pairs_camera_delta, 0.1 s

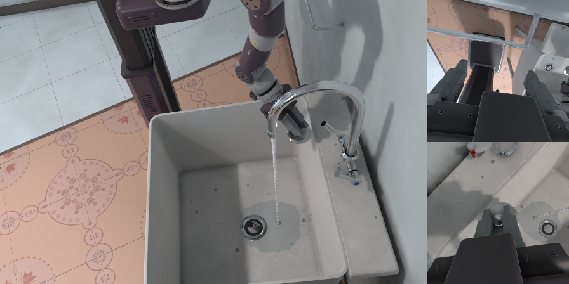R 237 -39 1169, 64 68 36, -55 73 -40, 19. L 262 -469 1178, 15 56 81, 6 82 -57, 94. Camera 1871, -15 -56 -81

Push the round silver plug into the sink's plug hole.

R: position x=-36 y=+37 z=+17 rotation rx=+0.9 ry=+3.0 rz=+4.5 grip=-19 | L: position x=-1 y=+0 z=+0 rotation rx=+0.0 ry=+0.1 rz=+0.0
